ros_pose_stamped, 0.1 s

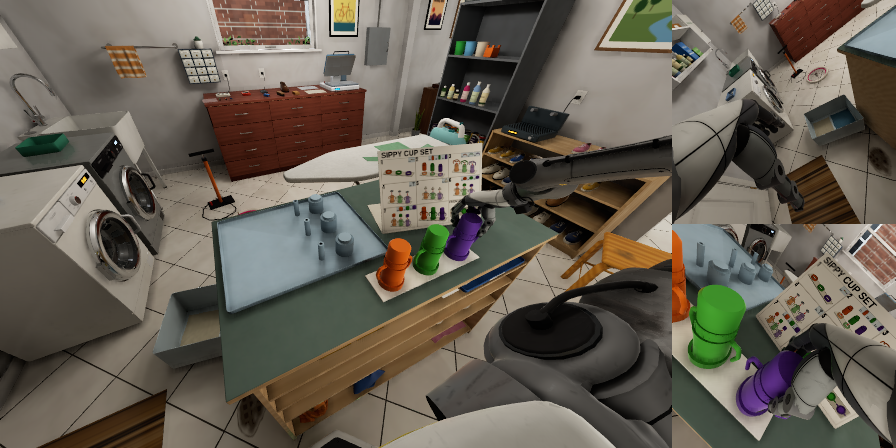R 414 -641 123, 1 0 -100, 98 20 1, 52, tips 12 11 134, 26 80 135, 6 78 134, -11 47 60. L 425 524 251, 0 0 -100, -100 0 0, 104, tips 9 10 133, 25 -112 135, 6 -113 135, -11 -113 131. Base. Head -27 40. Camera 128 -38 579, 68 -35 -64, -45 -89 0
right_pose: {position: {x: 0.4145, y: -0.6412, z: 0.1232}, orientation: {x: 0.634, y: 0.774, z: 0.002, w: 0.004}}
right_gripper: {position: 0.0518}
right_thumb: {thumb_x: 0.0121, thumb_y: 0.0107, thumb_z: 0.1337}
right_index: {index_x: 0.0264, index_y: 0.0796, index_z: 0.1351}
right_middle: {middle_x: 0.0061, middle_y: 0.0780, middle_z: 0.1343}
right_ring: {ring_x: -0.0109, ring_y: 0.0466, ring_z: 0.0602}
left_pose: {position: {x: 0.4248, y: 0.5239, z: 0.2506}, orientation: {x: 0.707, y: -0.707, z: -0.001, w: 0.000}}
left_gripper: {position: 0.1037}
left_thumb: {thumb_x: 0.0088, thumb_y: 0.0099, thumb_z: 0.1331}
left_index: {index_x: 0.0249, index_y: -0.1125, index_z: 0.1348}
left_middle: {middle_x: 0.0065, middle_y: -0.1126, middle_z: 0.1353}
left_ring: {ring_x: -0.0114, ring_y: -0.1133, ring_z: 0.1313}
base: {forward: 0.0000, left: 0.0000, turn_left: 0.000}
head: {pan: -0.472, tilt: 0.699}

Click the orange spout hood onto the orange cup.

right_pose: {position: {x: 0.4126, y: -0.6400, z: 0.1204}, orientation: {x: 0.570, y: 0.821, z: 0.001, w: -0.001}}
right_gripper: {position: 0.0368}
right_thumb: {thumb_x: 0.0168, thumb_y: 0.0603, thumb_z: 0.1200}
right_index: {index_x: 0.0227, index_y: 0.0560, index_z: 0.1290}
right_middle: {middle_x: 0.0058, middle_y: 0.0564, middle_z: 0.1265}
right_ring: {ring_x: -0.0109, ring_y: 0.0464, ring_z: 0.0607}
left_pose: {position: {x: 0.4248, y: 0.5235, z: 0.2502}, orientation: {x: 0.708, y: -0.707, z: -0.001, w: 0.001}}
base: {forward: -0.0001, left: -0.0001, turn_left: 0.000}
